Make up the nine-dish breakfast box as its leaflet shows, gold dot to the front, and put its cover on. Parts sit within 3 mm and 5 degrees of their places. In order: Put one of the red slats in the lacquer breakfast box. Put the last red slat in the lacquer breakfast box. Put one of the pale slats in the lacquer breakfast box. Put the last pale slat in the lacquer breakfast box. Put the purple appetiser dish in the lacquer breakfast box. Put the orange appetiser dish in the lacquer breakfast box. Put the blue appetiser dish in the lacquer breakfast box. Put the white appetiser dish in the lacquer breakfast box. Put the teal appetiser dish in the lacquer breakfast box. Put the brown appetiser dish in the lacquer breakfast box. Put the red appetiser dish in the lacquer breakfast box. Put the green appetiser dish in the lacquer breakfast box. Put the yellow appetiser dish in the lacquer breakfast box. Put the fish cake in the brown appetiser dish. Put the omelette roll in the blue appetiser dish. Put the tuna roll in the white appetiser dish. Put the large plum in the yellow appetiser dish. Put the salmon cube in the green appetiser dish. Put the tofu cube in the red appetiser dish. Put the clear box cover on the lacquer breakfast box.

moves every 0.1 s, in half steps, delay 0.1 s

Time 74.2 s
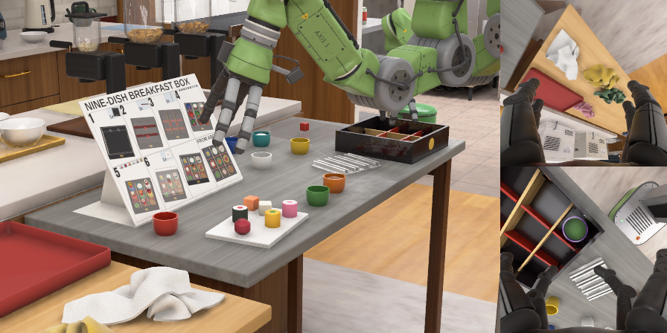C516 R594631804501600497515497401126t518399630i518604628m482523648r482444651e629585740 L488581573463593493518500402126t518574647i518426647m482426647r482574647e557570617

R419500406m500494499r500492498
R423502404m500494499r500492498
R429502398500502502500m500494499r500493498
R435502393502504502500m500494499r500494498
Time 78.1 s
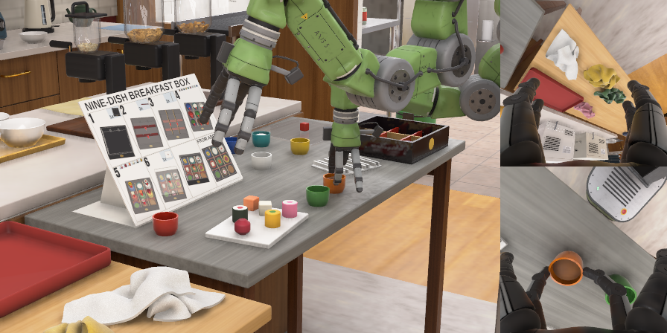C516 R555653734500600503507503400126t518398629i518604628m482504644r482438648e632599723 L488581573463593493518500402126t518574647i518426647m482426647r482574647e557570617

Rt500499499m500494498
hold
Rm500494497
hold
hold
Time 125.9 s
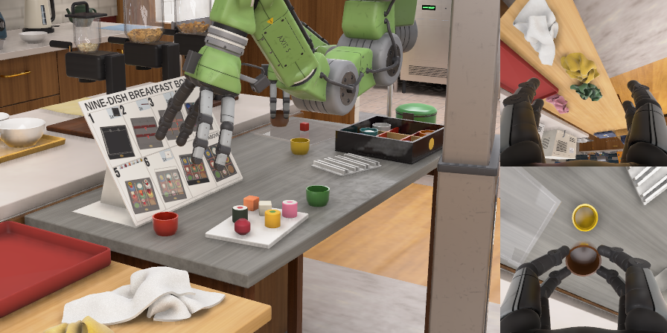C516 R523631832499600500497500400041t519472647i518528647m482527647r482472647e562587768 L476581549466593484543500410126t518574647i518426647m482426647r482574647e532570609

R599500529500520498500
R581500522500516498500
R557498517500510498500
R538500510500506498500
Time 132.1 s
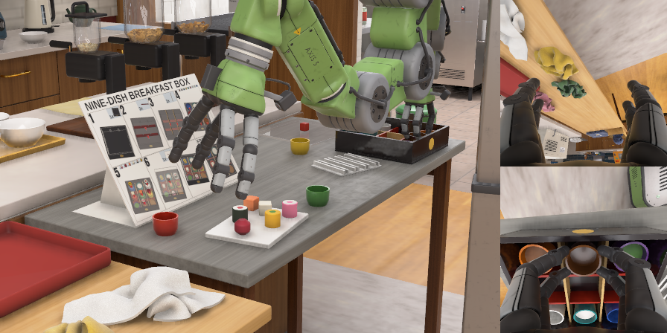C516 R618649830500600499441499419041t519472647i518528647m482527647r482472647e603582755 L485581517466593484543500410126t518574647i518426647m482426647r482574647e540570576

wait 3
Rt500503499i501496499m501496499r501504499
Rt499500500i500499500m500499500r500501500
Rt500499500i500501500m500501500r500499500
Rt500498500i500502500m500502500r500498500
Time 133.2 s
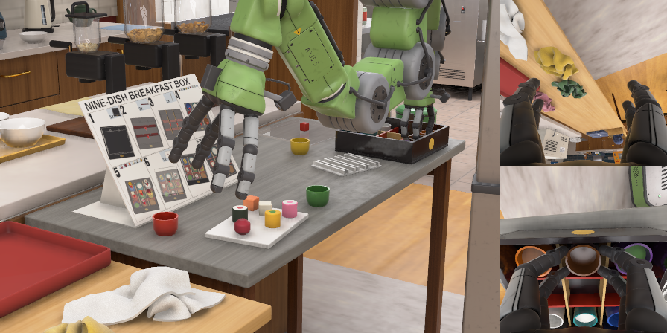C516 R619650830500600500441500419046t519469647i518531647m482530647r482469647e603582755 L485581516466593484543500410126t518574647i518426647m482426647r482574647e540570576

hold
hold
R502482498
R500462498
R498438496
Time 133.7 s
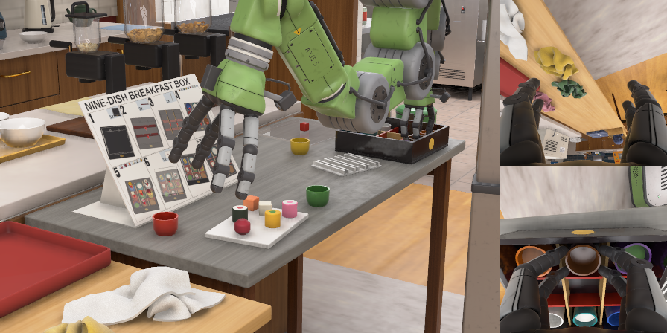C516 R619647830500600500441500419047t519469647i518531647m482531647r482469647e603582754 L485581517466593484543500410126t518574647i518426647m482426647r482574647e540570576

R488424491500498500500
R461432474500494500500
R430450456498490500500
R405474441498488500500
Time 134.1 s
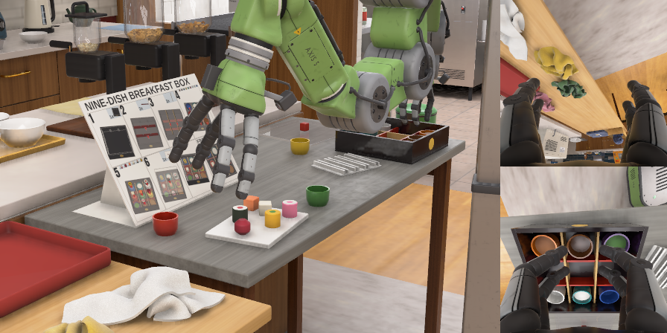C516 R615635828500600501442501418047t519469647i518531647m482531647r482468647e601582752 L485581517466593484543500410126t518574647i518426647m482426647r482574647e540570576

R393490434498486500500
R391500430498484500500
R391502430498484502500
R391502432496484502500
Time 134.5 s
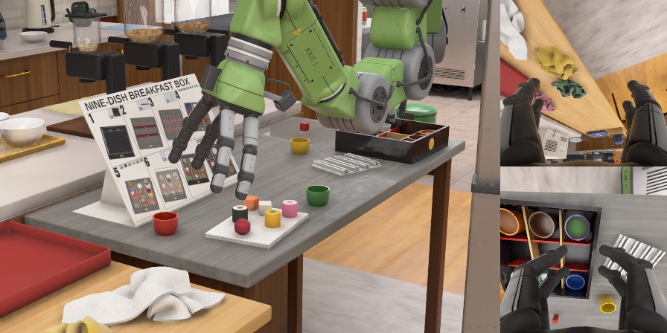C516 R594631815501600501450501413047t519469647i518531647m482531647r482468647e592588739 L485581516466593484543500410126t518574647i518426647m482426647r482574647e540570577

R391502432496484502500
R393500432498484502500
R393500432498484500500
R391502432498486500500
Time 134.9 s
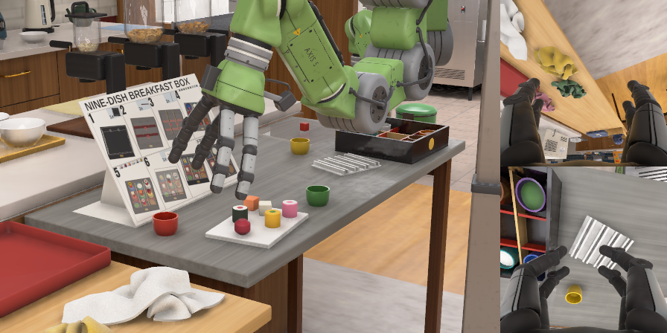C516 R568631799500600501462501408047t519469647i518531647m482531647r482468647e584591726 L485581516466593484543500410126t518574647i518426647m482426647r482574647e540570577

R389502430498486502500
R393502430498484502500
R393500430498484502500e479498477
R396502428498484502500e479498481
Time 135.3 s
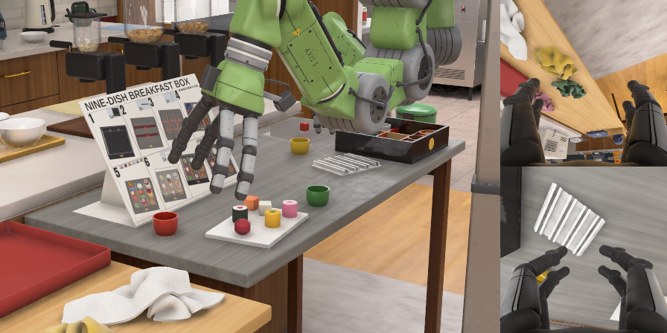C516 R547631786501600500471501404047t519469647i518531647m482531647r482468647e580592721 L484581516466593484543500410126t518574647i518426647m482426647r482574647e540570576

R398502425500484502500e477500483
R404500417500484502500e479504481
R411498409498484502500e481504477
R417500402498484502500e483502477
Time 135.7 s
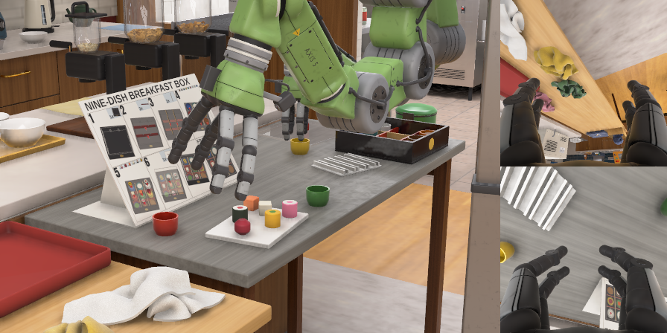C516 R526632770501600501482501402047t519469647i518531647m482531647r482468647e575592716 L484581516466593484543500410126t518574647i518426647m482426647r482574647e540570577

R423500398498486502500e481496475
R427500396498486502500e479496477
R427500396498484502500e473498479
R427500396498484502500e467500480
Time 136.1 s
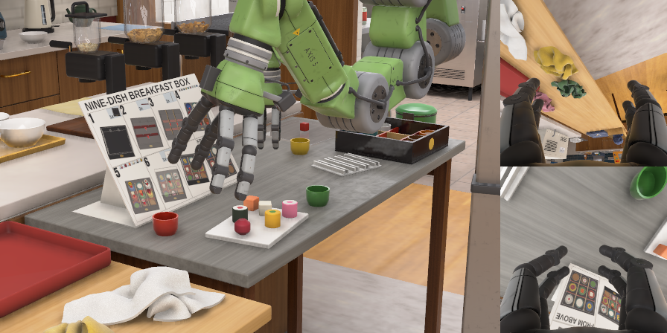C516 R507632746501600500494500400047t519469647i518531647m482531647r482468647e570592710 L485581516466593484543500410126t518574647i518426647m482426647r482574647e540570577

R425500396498484502500e463498482
R425500396498484502500
R427500396500484502500
R427500396498486502500
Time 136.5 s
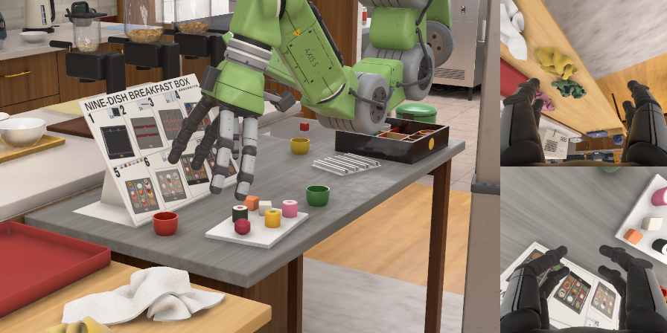C516 R492632727501600500505500400047t519469647i518531647m482531647r482468647e563591707 L484581516466593484543500410126t518574647i518426647m482426647r482574647e540570576

R427500396498486502500
R427498396498484502500
R427498396500484502500
R427498396498484502500
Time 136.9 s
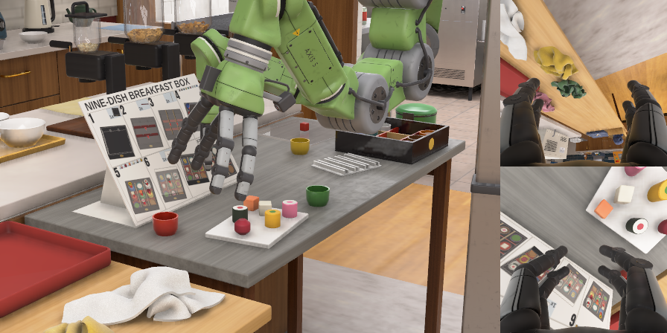C516 R475632702501600501517500401047t519469647i518531647m482531647r482468647e547587699 L484581516466593484543500410126t518574647i518426647m482426647r482574647e540570576

R427498396498484502500
R429500398498486502500
R433504402498486504500
R450524425498488504500
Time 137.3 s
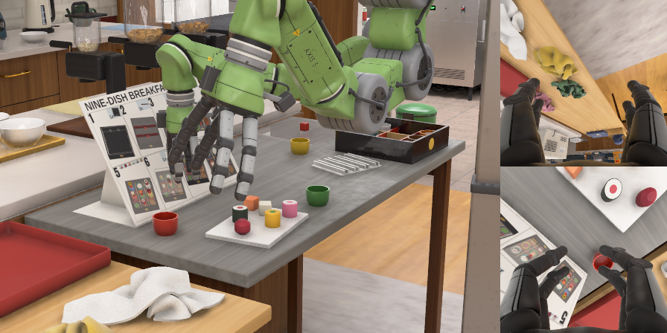C516 R461632683502600501526500403047t519469647i518531647m482531647r482468647e536581693 L484581516466593484543500410126t518574647i518426647m482426647r482574647e540570577

R468544452
R485548477
R496536494500498504500
R502520500
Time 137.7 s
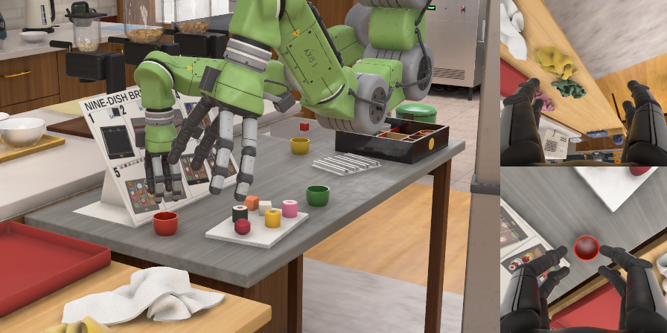C516 R452641671501600500531500405047t519469647i518531647m482531647r482468647e528575687 L484581516466593484543500410126t518574647i518426647m482426647r482574647e540570577

hold
hold
hold
hold
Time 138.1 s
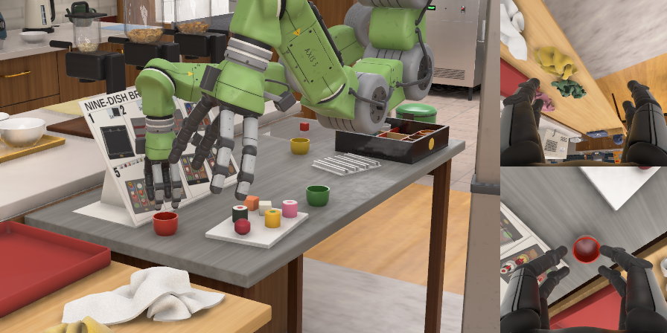C516 R452642671500600500532500405047t519469647i518531647m482531647r482468647e528576687 L485581516466593484543500410126t518574647i518426647m482426647r482574647e540570577

hold
R506498504
hold
hold
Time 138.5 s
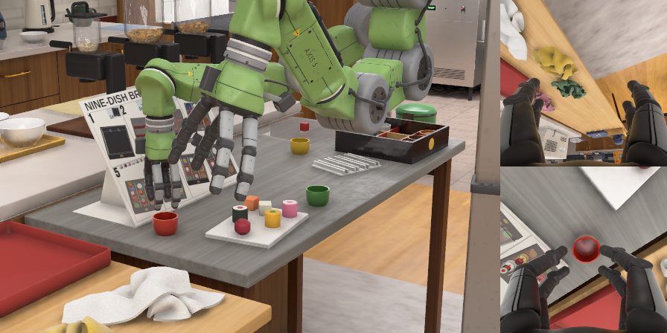C516 R452642671500600500532500405047t519469647i518531647m482531647r482468647e528576687 L484581516466593484543500410126t518574647i518426647m482426647r482574647e540570577

R504500502
hold
hold
R504508498t500496500i500504500m500504500r500496500
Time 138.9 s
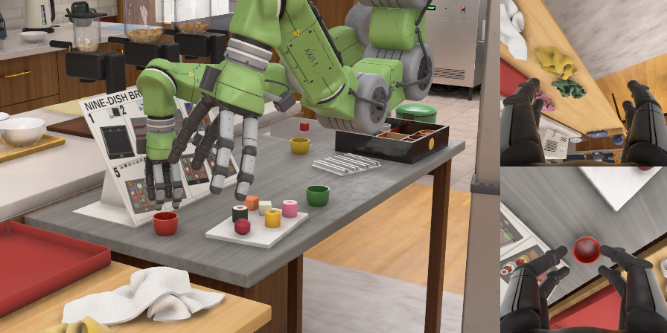C516 R453643672500600500532500405047t519469647i518531647m482531647r482468647e529576687 L484581516466593484543500410126t518574647i518426647m482426647r482574647e540570577

R506520494
R506530494498500500500
R504534496
R504530498
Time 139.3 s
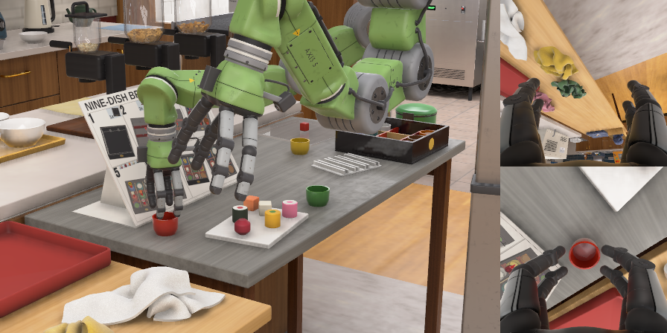C516 R453648671501600500532500405054t519465647i518535647m482535647r482465647e528576687 L484581516466593484543500410126t518574647i518426647m482426647r482574647e540570577

R504522500
R504510500
hold
hold
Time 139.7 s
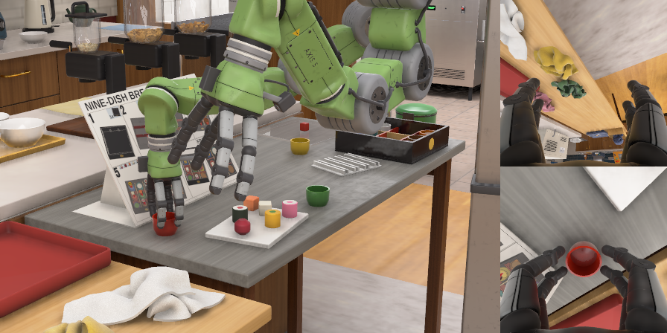C516 R453652670500600500532500405054t519465647i518535647m482535647r482465647e528577686 L484581516466593484543500410126t518574647i518426647m482426647r482574647e540570577

hold
Rt500503500i500497500m500497500r500503500
Rt500505500i500495500m500495500r500505500
Ri500495500m500495500r500505500
Rt500505500i500495500m500495500r500505500
Rt500505500i500494500m500494500r500506500
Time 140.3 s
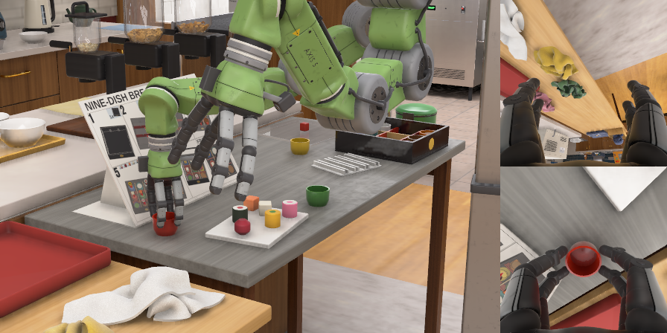C516 R453652670500600500532500405044t519470647i518530647m482530647r482470647e528577686 L484581516466593484543500410126t518574647i518426647m482426647r482574647e540570577

Rt500505500i500494500m500494500r500506500
Rt500501500i500499500m500499500r500501500
Rt500504498i500494498m500494498r500506498
Rt500507498i500491497m500490497r500509497
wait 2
R502480502
R502458502
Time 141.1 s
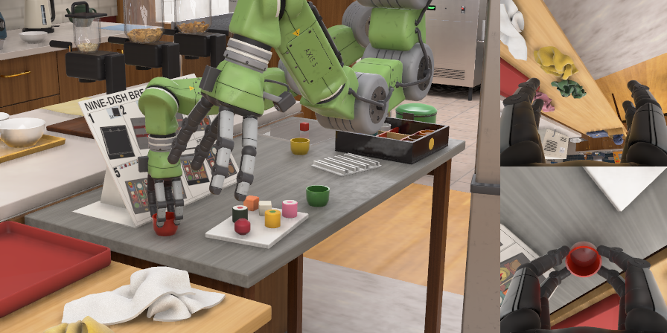C516 R453651670500600500532500405040t519472646i518528646m482528647r482472646e528577686 L484581516466593484543500410126t518574647i518426647m482426647r482574647e540570577

R504436502
R508422506500502500500
R522422531500512500500
R541436558500524498500
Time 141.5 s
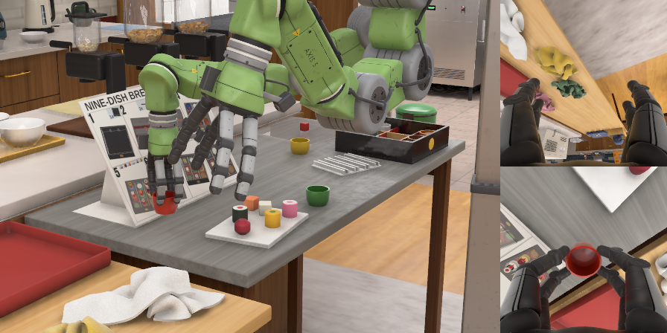C516 R454638671499600499531500405040t519472646i518528646m482528647r482472646e530577687 L484581516466593484543500410126t518574647i518426647m482426647r482574647e540570577

R558464585500534498500
R569486602500540498500
R575500608500544498500
R575500608500546498500
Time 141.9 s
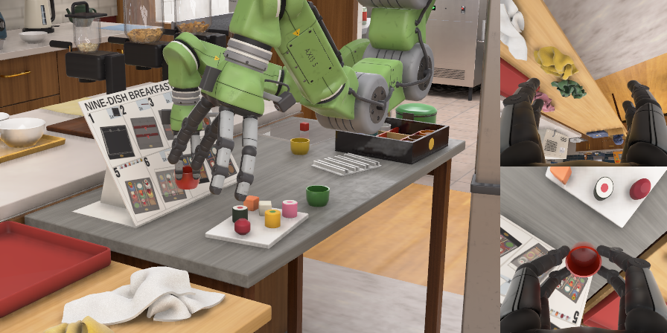C516 R466631689499600499506499400039t519472646i518527646m482528647r482472646e540585695 L484581516466593484543500410126t518574647i518426647m482426647r482574647e540570577

R575500608502546496500
R573500608502546496500
R572500610500544498500
R574502610500544498500
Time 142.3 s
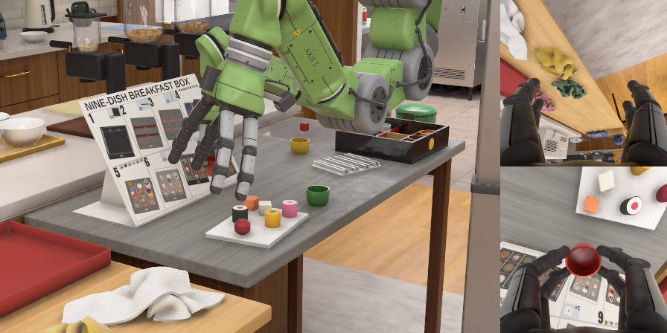C516 R482631712499600499472499404039t519472646i518527646m482528647r482472646e554591703 L485581516466593484543500410126t518574647i518426647m482426647r482574647e540570576

R574502610502546498500
R574500610502546498500
R574500610500546498500
R575500608500546498500
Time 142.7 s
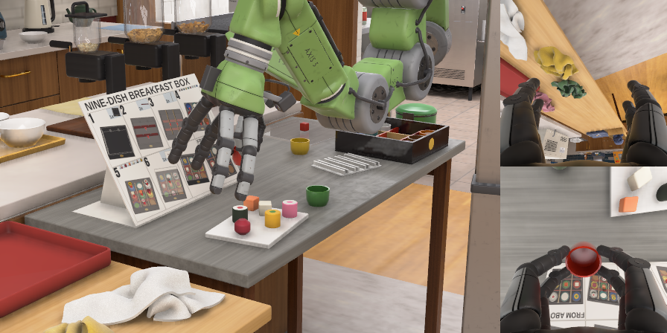C516 R499631737499600499439499420039t519472646i518527646m482528647r482472646e567594710 L485581516466593484543500410126t518574647i518426647m482426647r482574647e540570576

R579502606502544496500
R581500604502544498500
R587500601502546498500
R593500595500546498500
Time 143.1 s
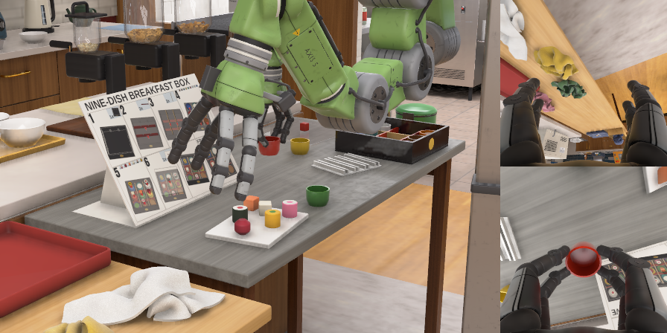C516 R513631756499600499419499441039t519473646i518527646m482528647r482472646e571594713 L484581516466593484543500410126t518574647i518426647m482426647r482574647e540570576

R598500589500546498500
R600502587502544498500
R600500587502544498500
R600500587502546498500
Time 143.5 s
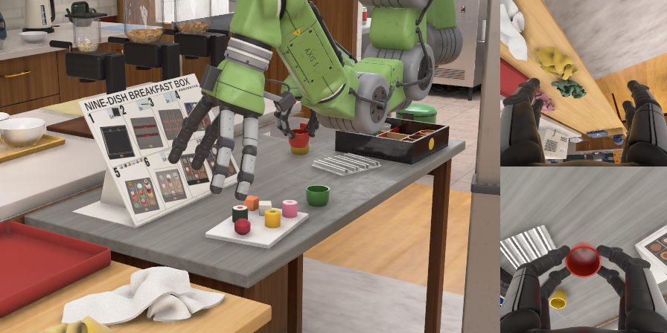C516 R535631777499600499403499474039t519473646i518527646m482528647r482472646e578595719 L485581516466593484543500410126t518574647i518426647m482426647r482574647e540570576

R602500585502546498500
R602500585502544498500
R602500587500544498500
R600500585500546498500
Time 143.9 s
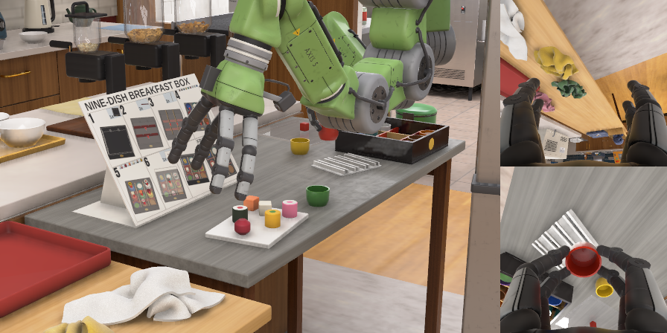C516 R556632795499600499400500506039t519473646i518527646m482528647r482472646e581594727 L484581516466593484543500410126t518574647i518426647m482426647r482574647e540570576

R600498585502546498500
R600498585502544498500
R600498583502544498500
R596498581502544498500
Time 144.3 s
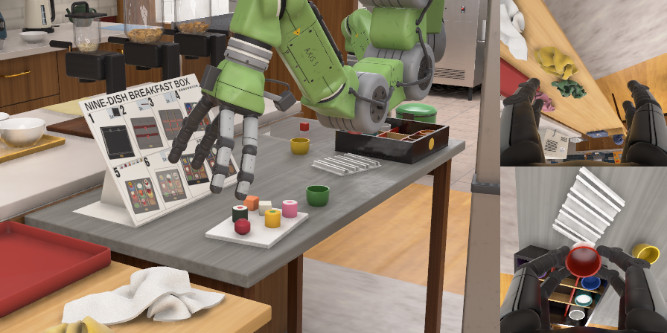C516 R577632813500600499408500538039t519473646i518527646m482528647r482472646e586591741 L485581516466593484543500410126t518574647i518426647m482426647r482574647e540570576

R584500570502538500500
R569502558502530500500
R544510534502520498500
R523518515502510498500
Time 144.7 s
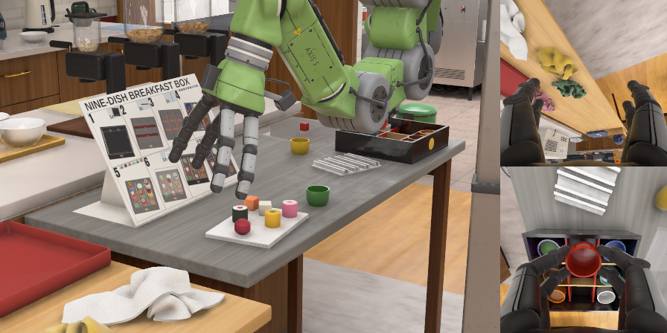C516 R590632825500600499418500557039t519473646i518527646m482528647r482472646e590588749 L485581517466593484543500410126t518574647i518426647m482426647r482574647e540570576

R510514505
hold
hold
hold
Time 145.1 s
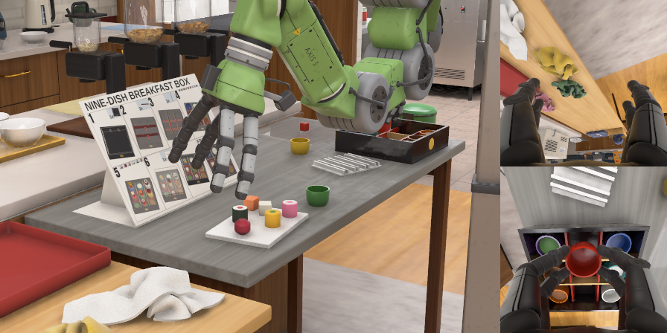C516 R592635826500600500419500559039t519473646i518527646m482528647r482472646e591587751 L485581516466593484543500410126t518574647i518426647m482426647r482574647e540570576

hold
hold
R500500496
hold
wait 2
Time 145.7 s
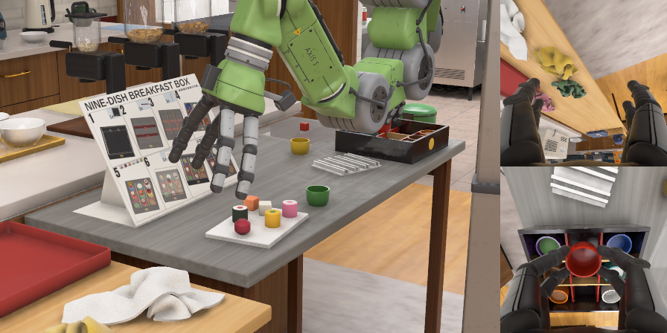C516 R591635826500600500419500559039t519473646i518527646m482528647r482472646e591588750 L485581516466593484543500410126t518574647i518426647m482426647r482574647e540570576

R500518498
R500538498
R500554498
R500560498
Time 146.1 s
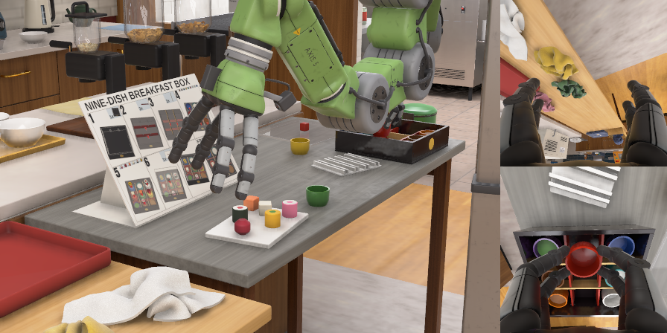C516 R591640826500600500419501559039t519473646i518527646m482528647r482472646e591589750 L485581516466593484543500410126t518574647i518426647m482426647r482574647e540570576

R500550498
R500532498
R502514498
hold
